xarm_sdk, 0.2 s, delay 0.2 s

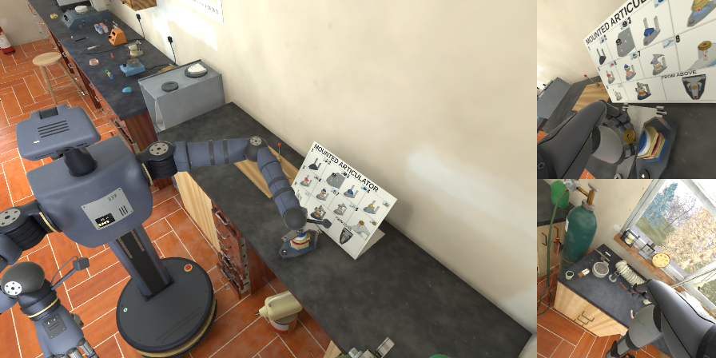R 473 -188 1169, 0 0 -100, 100 0 0, 96, tips 15 -12 123, 21 106 124, 4 106 125, -13 107 122, -28 104 102. L 471 528 984, 0 0 -100, 63 -77 0, 20, tips 15 -30 125, 23 -65 125, 6 -65 125, -10 -40 65, -21 -40 59. Base. Camera 925 10 1973, -53 43 -73, 64 77 -1
right.set_servo_cartesian([472.6, -188.4, 1169.2, -180.0, 0.0, 90.0])
right.set_gripper_position(850)
right.move_thumb(14.9, -12.1, 123.1)
right.move_index(21.1, 105.7, 124.2)
right.move_middle(3.9, 106.3, 125.3)
right.move_ring(-12.5, 106.7, 121.6)
right.move_little(-28.1, 104.4, 102.2)
left.set_servo_cartesian([471.4, 528.2, 983.9, 179.9, 0.0, 39.3])
left.set_gripper_position(176)
left.move_thumb(15.0, -29.9, 124.5)
left.move_index(23.5, -64.6, 125.4)
left.move_middle(6.3, -64.8, 125.4)
left.move_ring(-9.8, -40.1, 65.3)
left.move_little(-21.2, -39.6, 58.8)
base.move(0.0, 0.0, 0.0)

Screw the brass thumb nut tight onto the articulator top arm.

right.set_servo_cartesian([472.8, -188.8, 1169.3, -180.0, 0.0, 90.0])
right.move_thumb(14.9, -12.0, 123.1)
left.set_servo_cartesian([471.4, 528.6, 979.3, 179.9, 0.0, 39.3])
left.set_gripper_position(24)
left.move_thumb(16.9, -52.7, 116.8)
left.move_index(21.7, -51.6, 121.3)
left.move_middle(5.7, -53.4, 120.8)
left.move_ring(-9.8, -40.1, 60.0)
left.move_little(-20.4, -40.6, 54.6)
